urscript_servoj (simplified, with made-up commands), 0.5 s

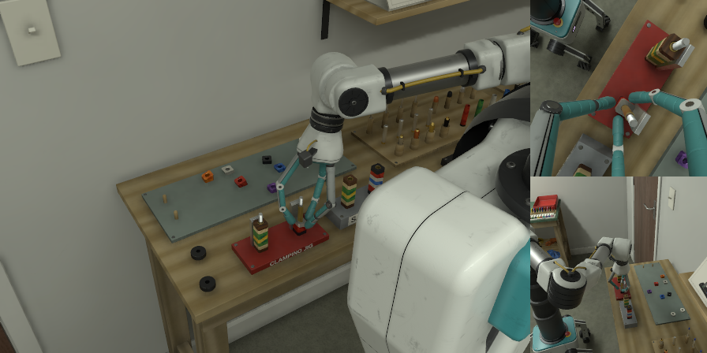R joints 63 66 -83 126 77 -72 65, 441 -226 43, -1 21 -98, 100 -9 -4, 24, tips 0 -11 199, 20 11 199, -18 10 200. Torso joints 419. Camera -102 308 748, 61 -49 -62, -63 -78 -1
servoj([1.0989, 1.1548, -1.4457, 2.2049, 1.3447, -1.2542, 1.1315])
rq_move(220)
set_thumb([0.000, -0.011, 0.199])
set_index([0.020, 0.011, 0.199])
set_middle([-0.018, 0.010, 0.200])
set_torso([0.419])

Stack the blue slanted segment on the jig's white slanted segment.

servoj([1.2516, 1.1549, -1.3917, 2.1930, 1.4942, -1.3942, 1.1187])
rq_move(203)
set_thumb([0.000, -0.024, 0.199])
set_index([0.021, 0.012, 0.200])
set_middle([-0.021, 0.012, 0.200])
set_torso([0.418])
